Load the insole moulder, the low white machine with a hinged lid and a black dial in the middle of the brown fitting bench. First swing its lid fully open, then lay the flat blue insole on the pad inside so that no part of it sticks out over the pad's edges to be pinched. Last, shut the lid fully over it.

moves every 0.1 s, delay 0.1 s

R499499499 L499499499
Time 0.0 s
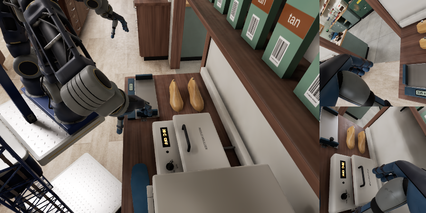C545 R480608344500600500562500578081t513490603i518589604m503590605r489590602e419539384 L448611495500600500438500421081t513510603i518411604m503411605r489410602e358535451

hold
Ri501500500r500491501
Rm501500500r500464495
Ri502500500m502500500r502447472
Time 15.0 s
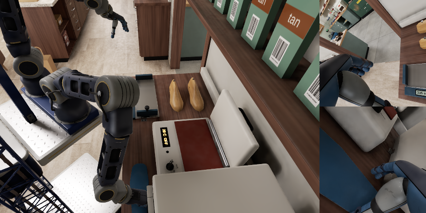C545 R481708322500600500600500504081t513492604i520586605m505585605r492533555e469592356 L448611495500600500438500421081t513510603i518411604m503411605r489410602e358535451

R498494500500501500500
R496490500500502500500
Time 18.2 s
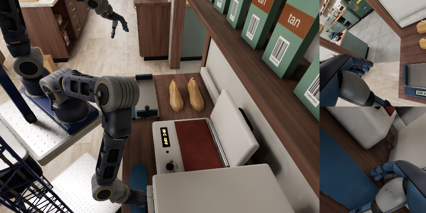C545 R479709322500600500600500500076t512494604i520583605m505582605r492534554e469592356 L448611495500600500438500421081t513510603i518411604m503411605r489410602e358535451

hold
hold
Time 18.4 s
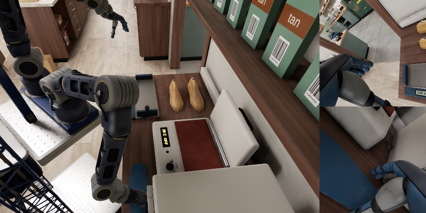C545 R479708322500600500600500500080t512493604i520585605m505586605r492534554e469591356 L448611495500600500438500421081t513510603i518411604m503411605r489410602e358535451

hold
R498502500500501500500r500499501
R496504500
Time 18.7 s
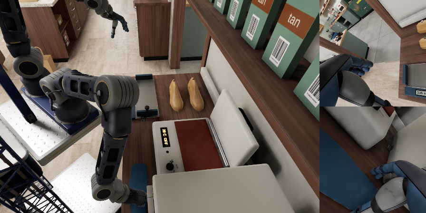C545 R479708322500600500600500500080t512493604i520586605m505586605r492534555e469592356 L448611495500600500438500421081t513510603i518411604m503411605r489410602e358535451

R496505501500501500500
R497505501
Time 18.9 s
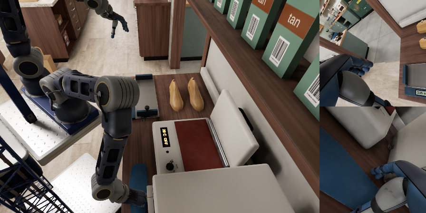C545 R479709322500600500600500499080t512493604i520586605m505586605r492534556e469592355 L448611495500600500438500421081t513510603i518411604m503411605r489410602e358535451

hold
hold
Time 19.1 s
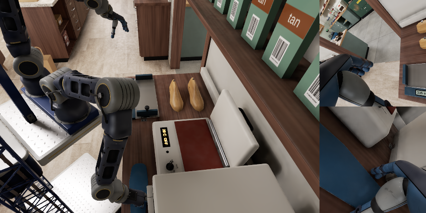C545 R478711323500600500600500498080t512493604i520586605m505586605r492533556e469593355 L448611495500600500438500421081t513510603i518411604m503411605r489410602e358535451

hold
Rt500505500i500496500m500494500
hold
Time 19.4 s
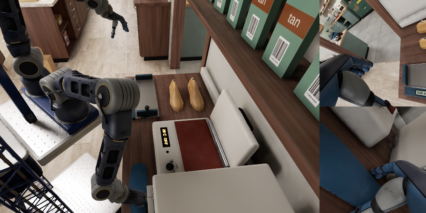C545 R478711323500600500600500498080t512493604i520586605m505586605r492533556e469593355 L448611495500600500438500421081t513510603i518411604m503411605r489410602e358535451

Rt500505500i500497499m500494500
Rt500504500i500497500m500495501
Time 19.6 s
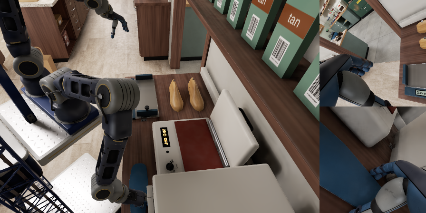C545 R478711322500600500600500498072t513497605i520582606m505582605r492533556e469593355 L448611495500600500438500421081t513510603i518411604m503411605r489410602e358535451

Rt500505500i500495500m500494500
Rt500505500i500495500m500495500
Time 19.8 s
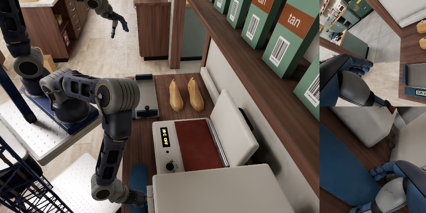C545 R478711322500600500600500498068t513499605i520581605m505580605r492533556e469593355 L448611495500600500438500421081t513510603i518411604m503411605r489410602e358535451

Rt500499500i500496500m500501500
Rt500509501m500497500r500500499
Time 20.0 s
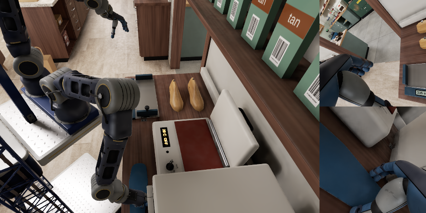C545 R478711322500600500600500498065t513500604i520578605m505577605r492533556e469593355 L448611495500600500438500421081t513510603i518411604m503411605r489410602e358535451

Ri500499501r500501498
Ri500498500m500496500
Ri500497500r500500498
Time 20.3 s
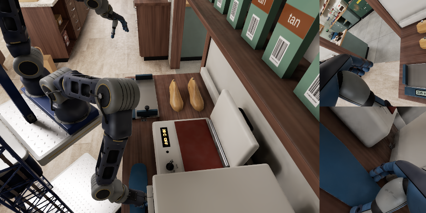C545 R478711322500600500600500498064t512502605i520578606m505577605r491534554e469593355 L448611495500600500438500421081t513510603i518411604m503411605r489410602e358535451

Ri500496500
Rr500500499
R499499499t500504500i500498500m500498500
R499497499t500501500i500501500m500501500r500500501
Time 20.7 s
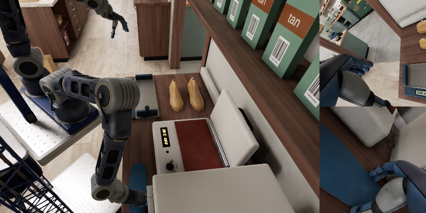C545 R478711322500600500600500498063t512502605i520578605m505577605r492534553e469593355 L448611495500600500438500421081t513510603i518411604m503411605r489410602e358535451

R499496500t500498500i500503500m500502500
R499496500t500495500i500505500m500505500
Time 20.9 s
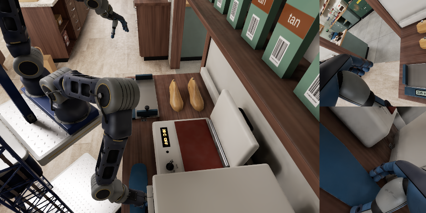C545 R478710322500600500600500498063t512502605i520578605m505577605r491534553e469593355 L448611495500600500438500421081t513510603i518411604m503411605r489410602e358535451

R499496500t500492500i500507500m500508500
R499495499i500505500r500500501
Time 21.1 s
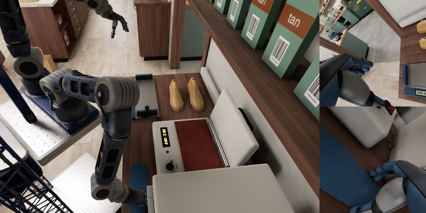C545 R478709322500600500600500498068t512500605i520581605m505580605r492534554e469592356 L448611495500600500438500421081t513510603i518411604m503411605r489410602e358535451

hold
R499498500t500499500r500500501
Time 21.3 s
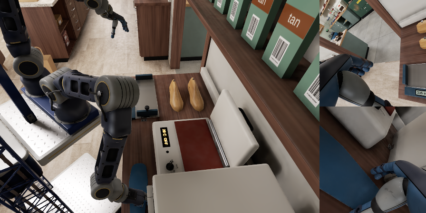C545 R478709322500600500600500498078t512494605i520585605m505585605r492534554e469592356 L448611495500600500438500421081t513510603i518411604m503411605r489410602e358535451

Rt500499500r500500501
hold
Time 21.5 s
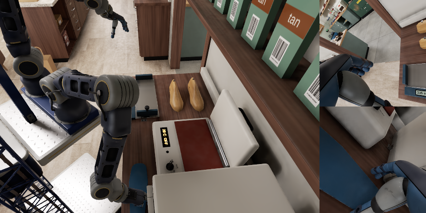C545 R478708322500600500600500498080t512493604i520586605m505586605r492534555e469591356 L448611495500600500438500421081t513510603i518411604m503411605r489410602e358535451

hold
R499496495500501500500
R499494491
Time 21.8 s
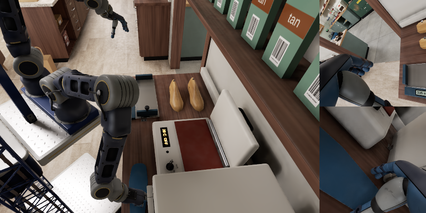C545 R478708322500600500600500498080t512493604i520586605m505586605r492534555e469591356 L448611495500600500438500421081t513510603i518411604m503411605r489410602e358535451

R499500492500501499500
R499508496
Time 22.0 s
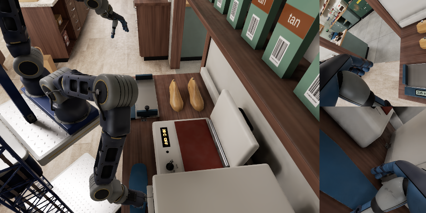C545 R478707320500600500600500497080t512493604i520586605m505586605r492534555e468591356 L448611495500600500438500421081t513510603i518411604m503411605r489410602e358535451

R499511498
R500509499
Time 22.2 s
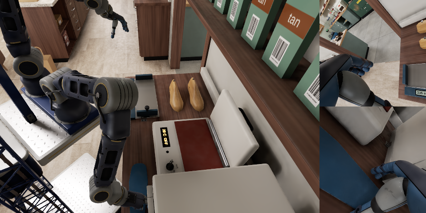C545 R478709320500600500600500497080t512493604i520586605m505586605r492534555e468592354 L448611495500600500438500421081t513510603i518411604m503411605r489410602e358535451

R499505500
hold
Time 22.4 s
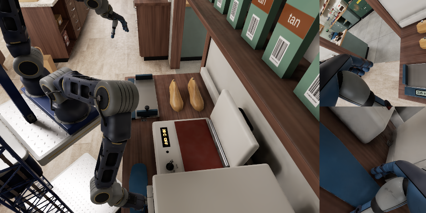C545 R478711319501600500600499497080t512493604i520586605m505585605r492534555e469594354 L448611495500600500438500421081t513510603i518411604m503411605r489410602e358535451

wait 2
R499501500t500505500i500495500m500494500
hold
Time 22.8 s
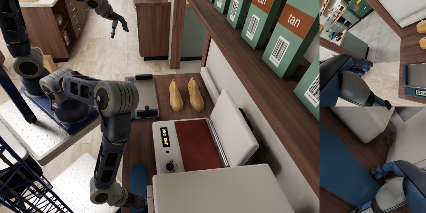C545 R478711319501600500600499497080t512493604i520585605m505586605r492534555e468595353 L448611495500600500438500421081t513510603i518411604m503411605r489410602e358535451

Rt500505500i500495500
Rt500505500i500495500m500494501
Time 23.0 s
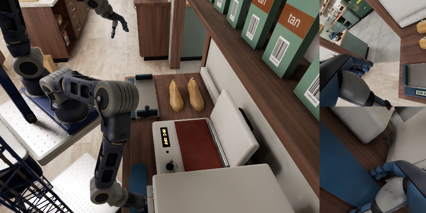C545 R479711319501600500600499497073t512496604i520581605m505583604r492534555e469595354 L448611495500600500438500421081t513510603i518411604m503411605r489410602e358535451

Rt500506500i500495500m500494501
Rt500506500i500495500m500494501
Rt500506500i500495500
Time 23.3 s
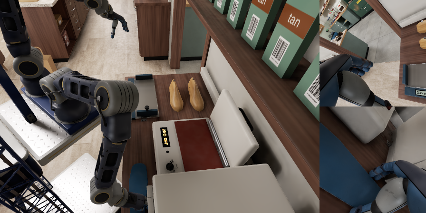C545 R479711319501600500600499497066t512500604i520576605m505581605r492534555e469594354 L448611495500600500438500421081t513510603i518411604m503411605r489410602e358535451

Rt500501500i500501500m500495500
Ri500501500m500495500
Rt500504500i500498500m500499500
Rt501516500i499491500m500496500r500500499
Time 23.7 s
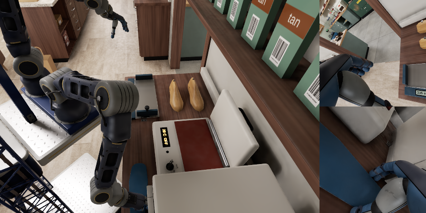C545 R479711319501600500600499497064t512501604i520577605m505578605r492534555e469594354 L448611495500600500438500421081t513510603i518411604m503411605r489410602e358535451

Rt502529498i499485500m500489500r500500497
Rt503536495i499481499m500484499
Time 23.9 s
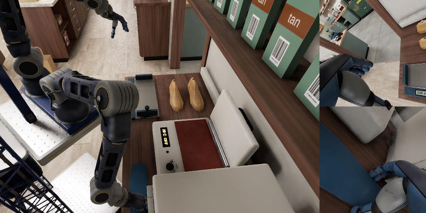C545 R478711319501600500600499497061t512503604i520576605m505577605r492534555e469594354 L448611495500600500438500421081t513510603i518411604m503411605r489410602e358535451

Rt502531496i499482499m500488499r500500498
Rt502526497i499484499m499490499r500500498
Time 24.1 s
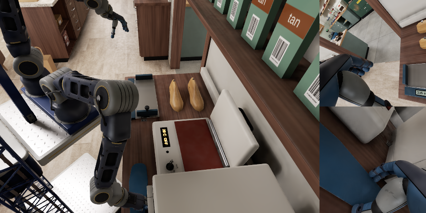C545 R478710319501600500600499497052t512509605i520572605m506573605r492534553e468594354 L448611495500600500438500421081t513510603i518411604m503411605r489410602e358535451

Rt502523496i499487499m499489499r500500498
Rt503524495i499486498m500489498r500500498
Rt503525494m500488498r500501498
Rt503526494i499485498
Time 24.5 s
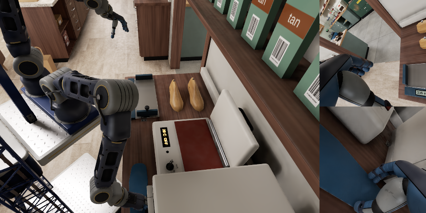C545 R479710319501600500600499497049t512510605i520571605m505573605r492534550e468594354 L448611495500600500438500421081t513510603i518411604m503411605r489410602e358535451

Rt503528494m500487498r500501498
R498503501
R498502501t503530493i499484498m500486498r500501499
R498501500t503531492i499483498m500485497r500501499
R498499500t504532491
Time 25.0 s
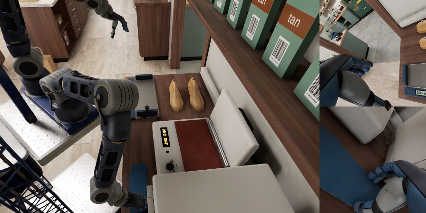C545 R478710319501600500600499496049t511510605i520571605m505573605r491535548e468594354 L448611495500600500438500421081t513510603i518411604m503411605r489410602e358535451

R499498500
R499495500
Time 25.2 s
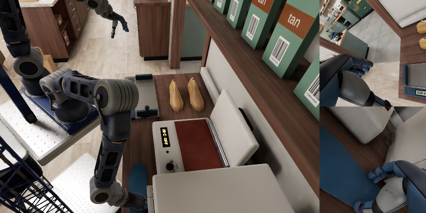C545 R478710319501600500600499497049t511510605i520571605m505573605r491536548e468594354 L448611495500600500438500421081t513510603i518411604m503411605r489410602e358535451

R499491500
R499486504e496485504
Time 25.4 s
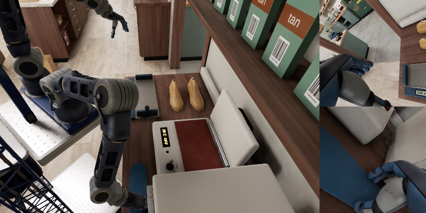C545 R478709319500600500600500497049t511511605i520571605m506573605r491536547e468593354 L448611495500600500438500421081t513510603i518411604m503411605r489410602e358535451

R498479511
R497470519
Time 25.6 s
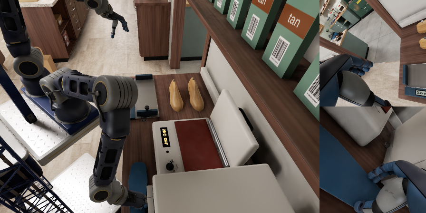C545 R478707320500600500600500497049t511511605i520571605m506573605r491536547e468590355 L448611495500600500438500421081t513510603i518411604m503411605r489410602e358535451

R496463525
R496459529
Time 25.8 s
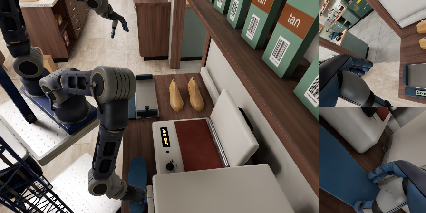C545 R478700324500600500600500497049t511511605i520571605m506573605r491536547e466584359 L448611495500600500438500421081t513510603i518411604m503411605r489410602e358535451

R497457530
R507462529
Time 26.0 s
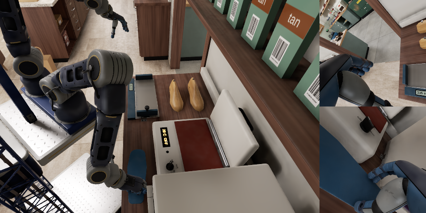C545 R477692330501600499600499497049t511511605i520571605m506573605r491536547e464575365 L448611495500600500438500421081t513510603i518411604m503411605r489410602e358535451

R522471528
R535482525501499501500e495482529
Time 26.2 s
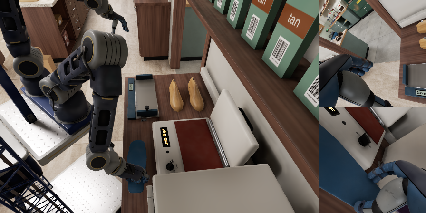C545 R478683337501600499600499496049t511511605i520571605m506573605r491536547e461566372 L448611495500600500438500421081t513510603i518411604m503411605r489410602e358535451

R543492521e502494523
R548497517500499500500e509502519
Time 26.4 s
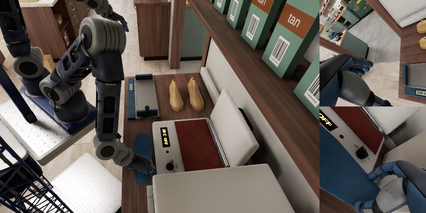C545 R486679343500600500600500497049t511511605i520571605m506573605r491536547e460562379 L448611495500600500438500421081t513510603i518411604m503411605r489410602e358535451

R549499516500498499500e512505517
R549499517e512507515
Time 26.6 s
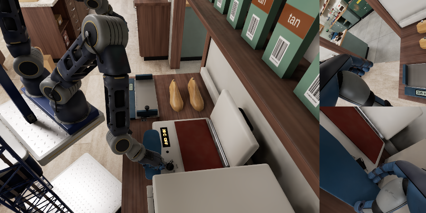C545 R496679347500600500600500498049t511511605i520571605m506573605r491536547e461562383 L448611495500600500438500421081t513510603i518411604m503411605r489410602e358535451

R548500517500499500500e511508513
R548499516500499500500
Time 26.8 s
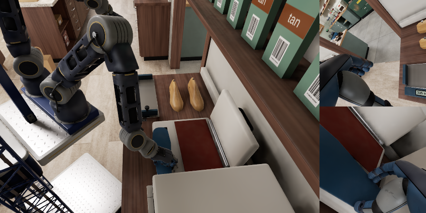C545 R507679350500600500600500499049t511511605i520571605m506573605r491536547e464563387 L448611495500600500438500421081t513510603i518411604m503411605r489410602e358535451

R548499516
R548498517500499499500
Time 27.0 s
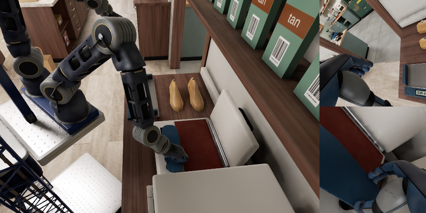C545 R518679354500600500600500500049t511511605i520571605m506573605r491536547e466565389 L448611495500600500438500421081t513510603i518411604m503411605r489410602e358535451

R548499517500498500500
R545503515
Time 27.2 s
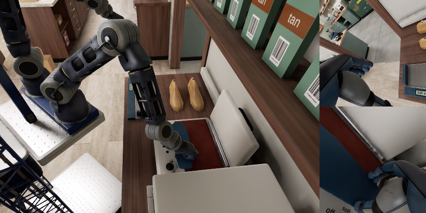C545 R528679358500600500600500500049t511511605i520571605m506573605r491536547e469568391 L448611495500600500438500421081t513510603i518411604m503411605r489410602e358535451

R538511512500499499500
R526517509
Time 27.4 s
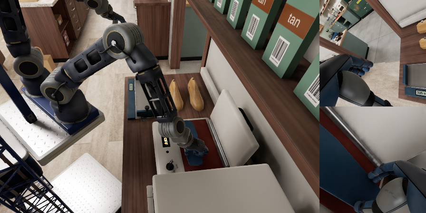C545 R539679362499600500600501502049t511511605i520571605m506573605r491536547e472572393 L448611495500600500438500421081t513510603i518411604m503411605r489410602e358535451

R512519504
R503517501
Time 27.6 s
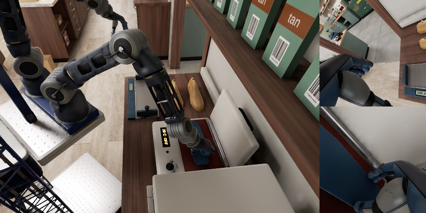C545 R545683364500600500600500502049t511511605i520571605m506573605r491536547e476577394 L448611495500600500438500421081t513510603i518411604m503411605r489410602e358535451

R500513500
R499508500
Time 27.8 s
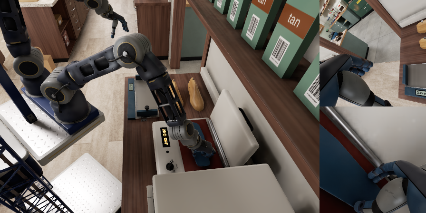C545 R546687364500600500600500502049t511511605i520571605m506573605r491536547e478580393 L448611495500600500438500421081t513510603i518411604m503411605r489410602e358535451

hold
hold
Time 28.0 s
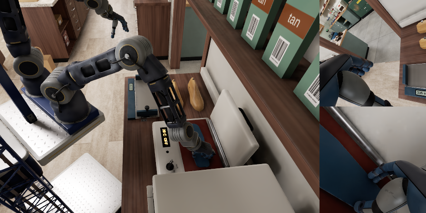C545 R546690364500600500600500502049t511511605i520571605m506573605r491536547e479582393 L448611495500600500438500421081t513510603i518411604m503411605r489410602e358535451

hold
Rt503528495i499485499m499487498
Rt502509501i499498502m500498501r500499503
Rt502489501i500510501m500512501r500499504
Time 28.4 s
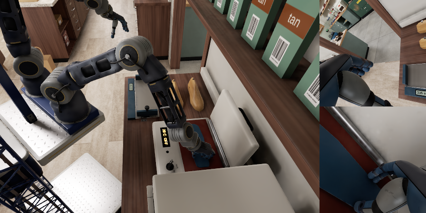C545 R546690364500600500600500502049t511511605i520571605m505573605r491536547e479582393 L448611495500600500438500421081t513510603i518411604m503411605r489410602e358535451

Rt502481499i500515499m500516500r500498506
Rt501475496i500516497m500515499r500499506
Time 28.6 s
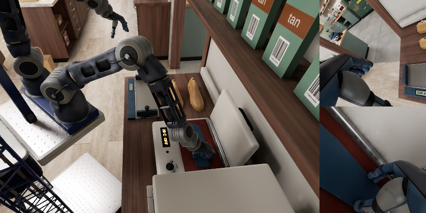C545 R546689364500600500600500502050t512511606i520573607m505575606r492535550e479581393 L448611495500600500438500421081t513510603i518411604m503411605r489410602e358535451

Rt500482496i500511497m500507499r500499504
Rt500494498i500505498
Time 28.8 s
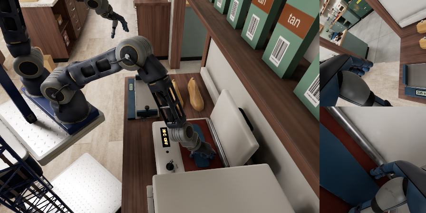C545 R546690364500600500600500502079t513494605i520585605m505588606r492534554e479582393 L448611495500600500438500421081t513510603i518411604m503411605r489410602e358535451

Ri500501500
Rt500503501
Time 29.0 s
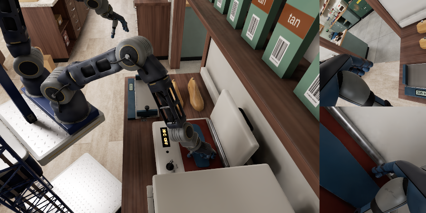C545 R546690364500600500600500502081t513487602i520589604m505590605r492534555e479582393 L448611495500600500438500421081t513510603i518411604m503411605r489410602e358535451

hold
hold
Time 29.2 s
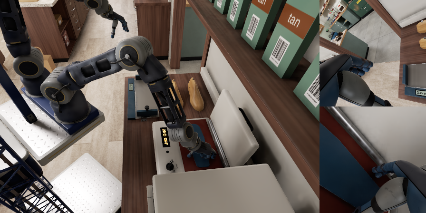C545 R546690364500600500600500502081t513488603i520590604m505590605r492534556e479582393 L448611495500600500438500421081t513510603i518411604m503411605r489410602e358535451

hold
R499498499
hold
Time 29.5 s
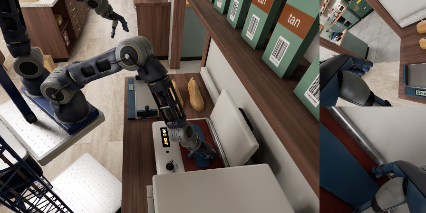C545 R546690364500600500600500502081t513489603i520589604m505590605r492534556e479582393 L448611495500600500438500421081t513510603i518411604m503411605r489410602e358535451

R499497500
R499497500
